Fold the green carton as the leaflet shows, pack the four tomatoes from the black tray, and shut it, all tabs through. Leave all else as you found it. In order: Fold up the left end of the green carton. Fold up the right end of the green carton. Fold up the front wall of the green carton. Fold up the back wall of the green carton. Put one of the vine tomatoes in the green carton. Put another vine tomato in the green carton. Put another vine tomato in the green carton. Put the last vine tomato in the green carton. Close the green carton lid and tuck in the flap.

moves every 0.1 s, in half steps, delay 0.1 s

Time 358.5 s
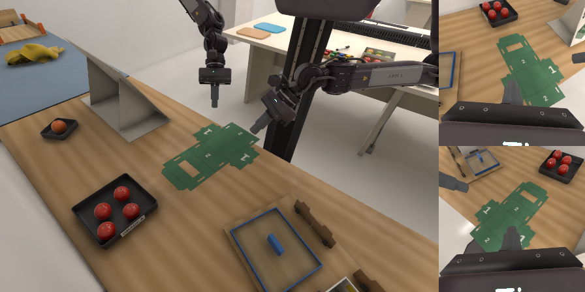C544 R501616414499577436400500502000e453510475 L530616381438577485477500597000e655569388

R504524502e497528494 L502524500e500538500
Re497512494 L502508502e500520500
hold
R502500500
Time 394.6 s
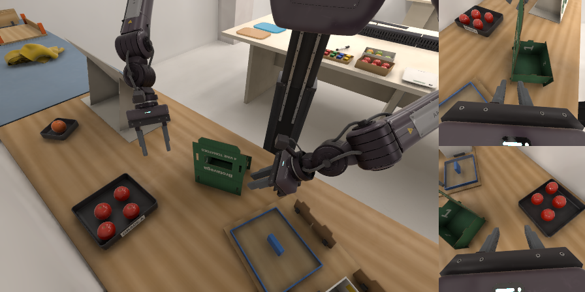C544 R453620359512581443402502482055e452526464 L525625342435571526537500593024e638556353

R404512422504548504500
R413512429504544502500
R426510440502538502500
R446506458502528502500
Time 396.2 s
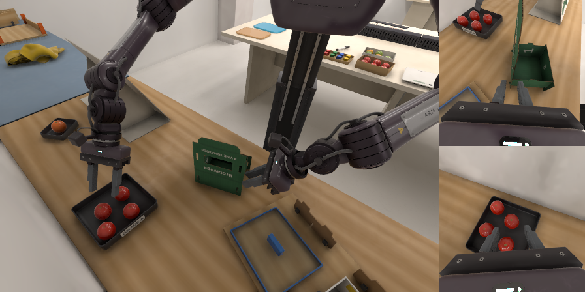C544 R427631334487583446403500524055e460547439 L520626344435571526537500593024e633557353

R496534477 L483500508
R498530480
R500526482
R500522484 L504498502
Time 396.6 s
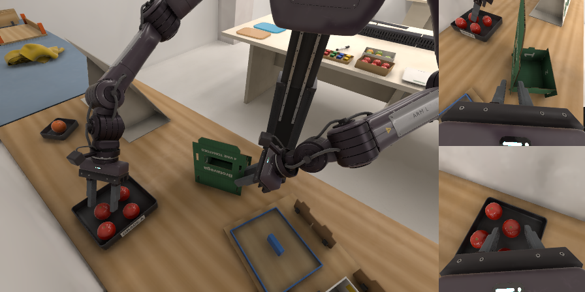C544 R426639329487583446403500524055e463550430 L517626345435571526537500593024e631557353

R501512492
hold
hold
hold
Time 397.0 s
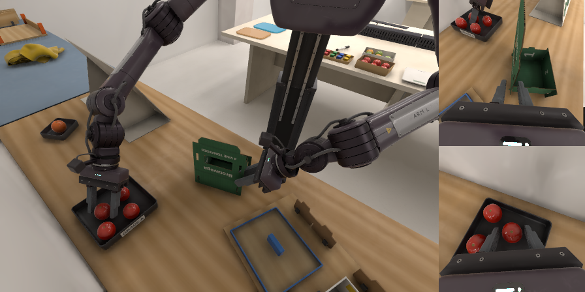C544 R425641327487583446403500524055e465551427 L517626345435571526537500593024e631557353

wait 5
R504496502500500500497 L502498502
hold
hold
R502496502500500502496
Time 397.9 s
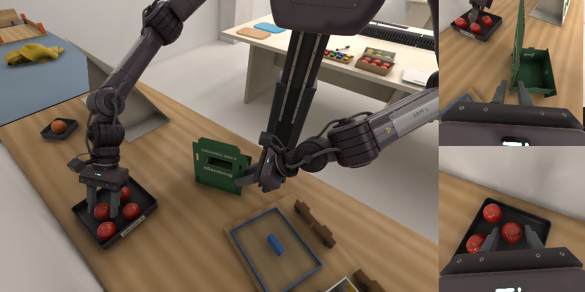C544 R425640327487583446403500525055e465550428 L517626345435571526537500593024e631557353

hold
R504498502500500500497
hold
R504496500500500500497
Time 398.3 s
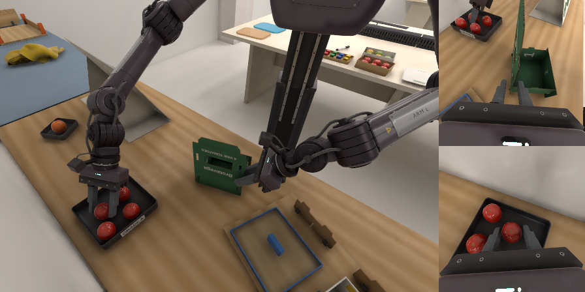C544 R425641327486583446403500525048e465551428 L517626345435571526537500593024e631557353

hold
R502496502500500500497
hold
R504496502498500500497
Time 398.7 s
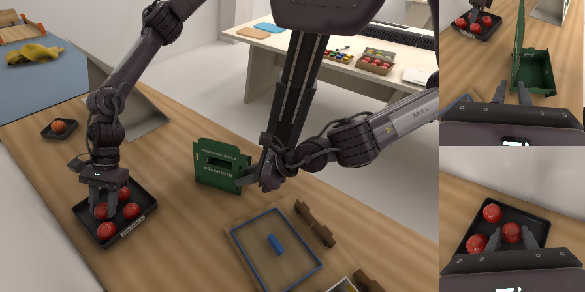C544 R425640327486583446403500525042e465550427 L517626345435571526537500593024e631557353

hold
hold
R502498502
hold
hold
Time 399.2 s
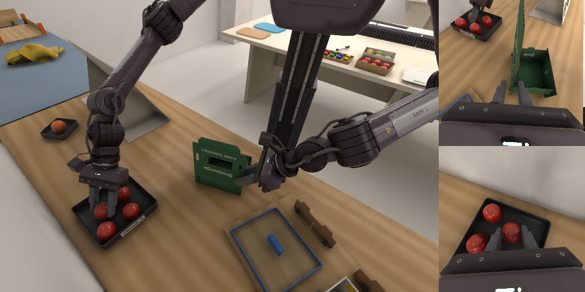C544 R425640327487583445403500525040e465551428 L517626345435571526537500593024e631557353

hold
R504484502
R504466502
R502446502
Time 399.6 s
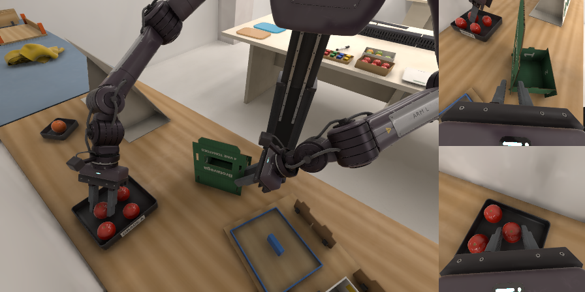C544 R425637327486583445403500525040e463550430 L517626345435571526537500593024e631557353

R505432507
R520426520502502502500
R538430540
R562456565502504502500
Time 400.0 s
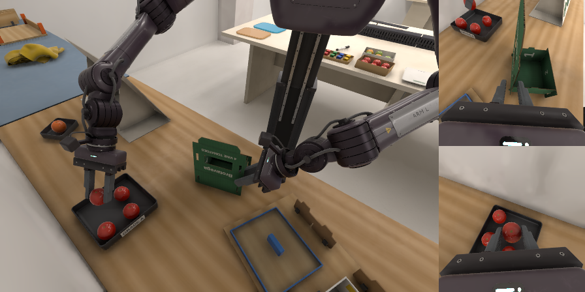C544 R429622332485583446403499526040e458544441 L517626345435571526537500593024e631557353

R582482587502508504500
R590494598504508504500
R590496598504508504500
R591498596504508504500
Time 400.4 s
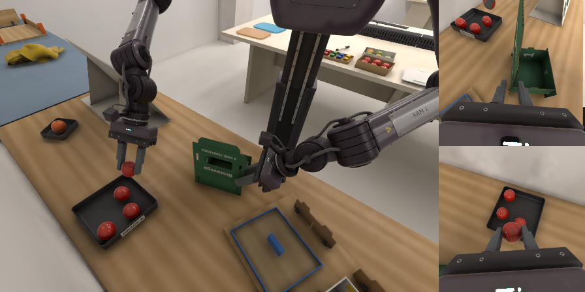C544 R448620352479583449405495531040e454535459 L517626345434571526537500593024e631557353

R595500590504508502500
R605500575504508504500
R615500554504508504500
R619502516504510504500
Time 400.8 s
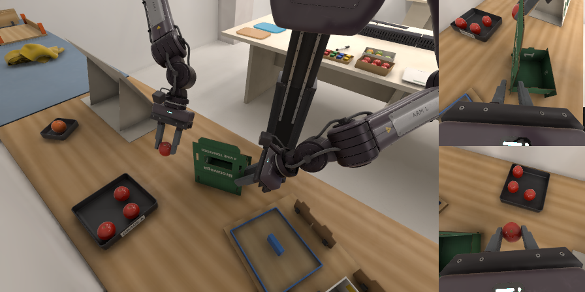C544 R471620368473584453408491537040e454530466 L517626345434571526537500593024e631557353

R621506480504510504500
R613508461504508504500e553616455
R597506456502506504500e552594447
R574504465502504504500
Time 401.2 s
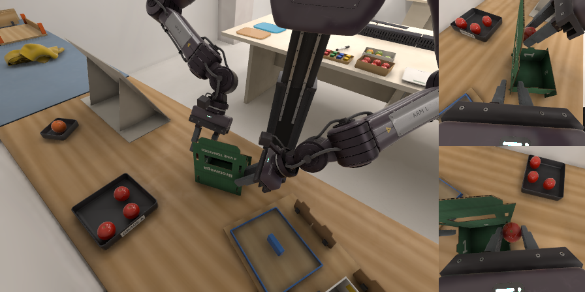C544 R495621362467584457411487543040e463552456 L517626345434571526537500593024e631557353

R551502477
R527500489
hold
R502500502
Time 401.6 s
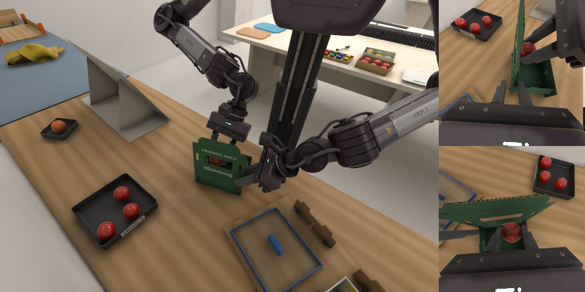C544 R501622358466584458411486544040e466556451 L517626345434571526537500593024e631557353

hold
R502502500
R498518500500502500500
R494536499
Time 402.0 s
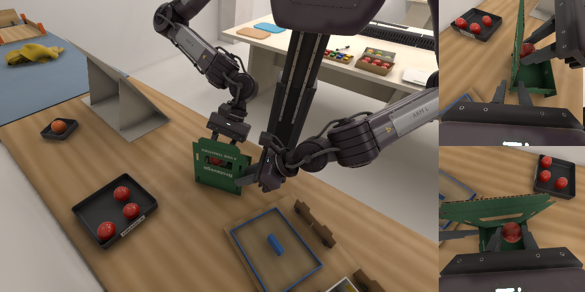C544 R501623358466584458411486544040e466556451 L517626345434571526537500593024e631557353

R494546501
R494546501
R494544501
R496542502
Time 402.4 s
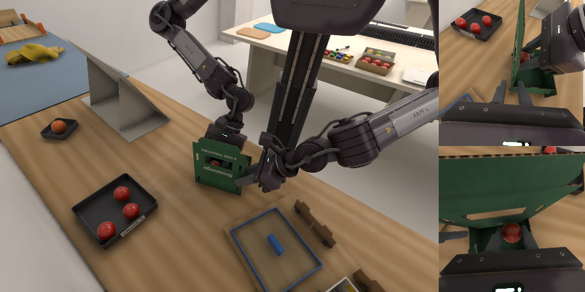C544 R499633358466584458412486545040e464554446 L517626345435571526537500593024e631557353

R498536502
R498530502
R500516502
hold
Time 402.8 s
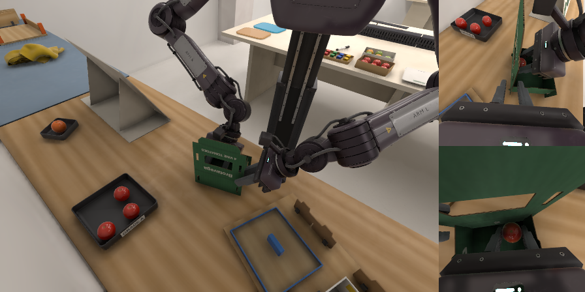C544 R498641358466584458412486544040e465554443 L517626345434571526537500593024e631557353

hold
R502498502500500500507
hold
R504498500
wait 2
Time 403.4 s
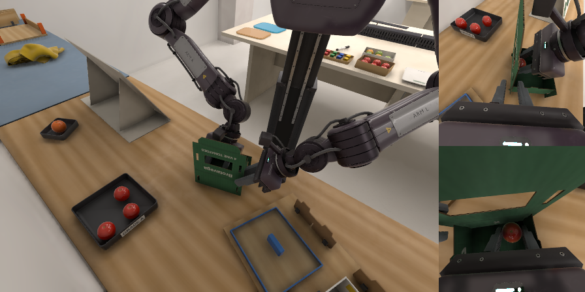C544 R498641358466584458411486544047e465555443 L517626345434571526537500593024e631557353

hold
hold
R504500500
R506500501
